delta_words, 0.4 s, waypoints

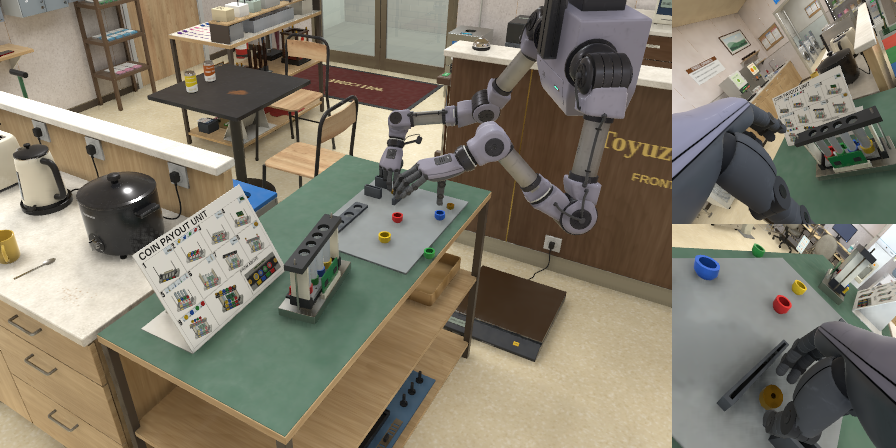R 192 1071 1954, 0 100 0, -32 0 -95, 41, tips 15 19 124, 23 75 125, 5 75 125, -11 40 67, -27 38 60. L 189 749 1310, -34 94 3, 94 33 2, 96, tips 15 12 123, 26 -105 124, 5 -106 125, -16 -106 122, -40 -102 103. Base. Camera 1116, -1 53 84, 100 3 0

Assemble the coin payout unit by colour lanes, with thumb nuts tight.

R left 1 down 19 tipaway 0t500500500i500500500m500500500r500500500l500500500 L right 0 B500500500
